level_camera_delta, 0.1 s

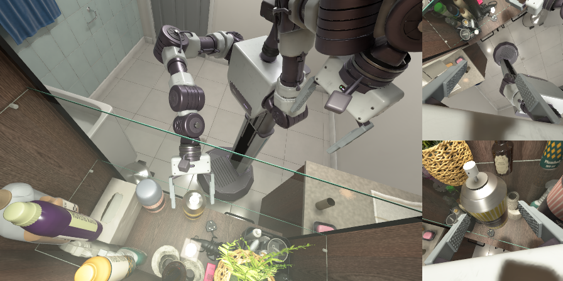R 4 589 136, 10 59 -80, -99 0 -13, 104. L 250 308 232, 0 100 0, -47 0 88, 104. Camera 631, 8 86 51, 100 -10 0

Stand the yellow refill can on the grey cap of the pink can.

R502512483500500500500 L500500500
